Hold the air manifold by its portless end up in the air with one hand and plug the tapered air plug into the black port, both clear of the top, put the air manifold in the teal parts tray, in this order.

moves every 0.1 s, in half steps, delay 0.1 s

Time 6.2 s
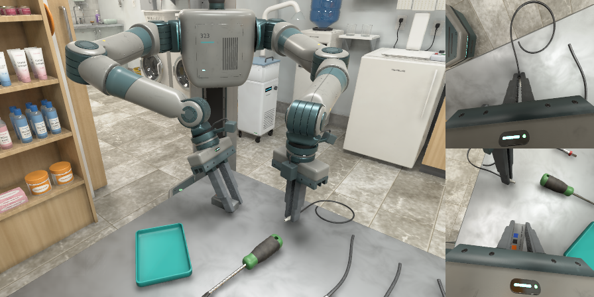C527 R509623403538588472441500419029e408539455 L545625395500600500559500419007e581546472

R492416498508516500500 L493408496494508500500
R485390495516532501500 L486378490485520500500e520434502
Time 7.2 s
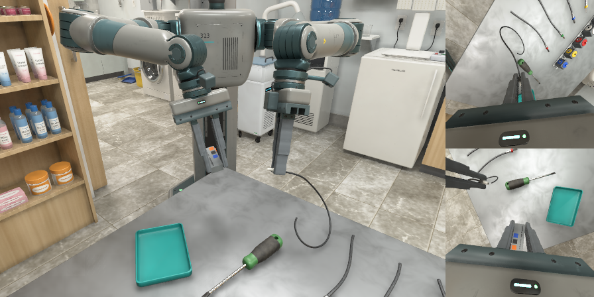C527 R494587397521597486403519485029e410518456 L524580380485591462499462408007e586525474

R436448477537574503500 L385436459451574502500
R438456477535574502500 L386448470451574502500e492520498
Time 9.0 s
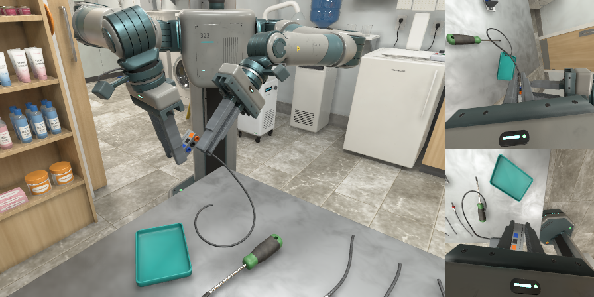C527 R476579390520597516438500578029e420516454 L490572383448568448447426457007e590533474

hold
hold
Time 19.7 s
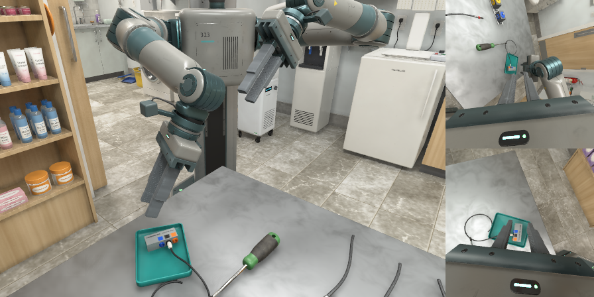C527 R462599372457588482461500592042e442520452 L513548400448567448446426459021e614521487

hold
hold
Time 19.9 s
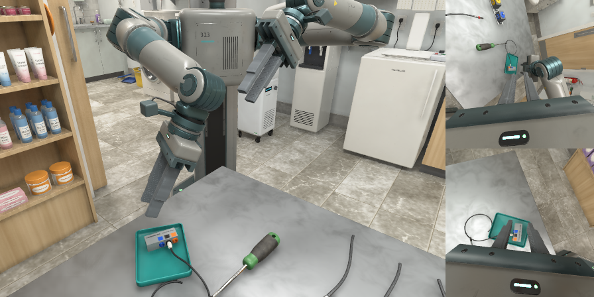C527 R462599372457588482461500592042e442520452 L513548401448567448446426459021e614521487

hold
hold
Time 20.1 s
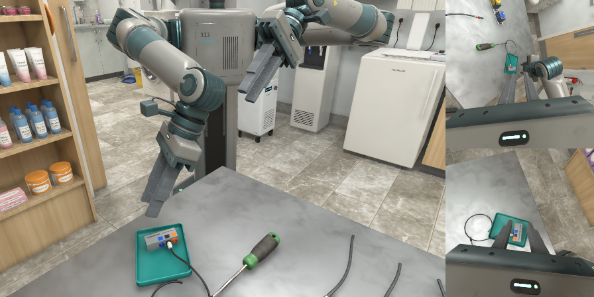C527 R462599372457588482461500592042e442520452 L513548401448567448446426459021e614521487

hold
hold
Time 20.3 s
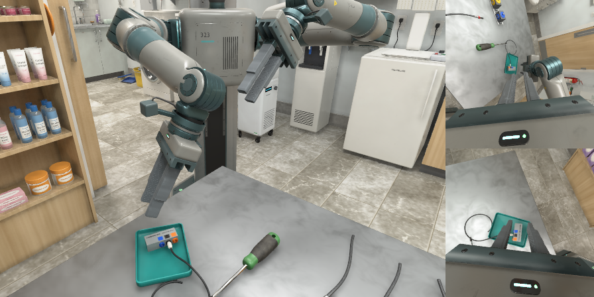C527 R462599372457588482461500592042e442520452 L513548401448567448446426459021e614521487

done
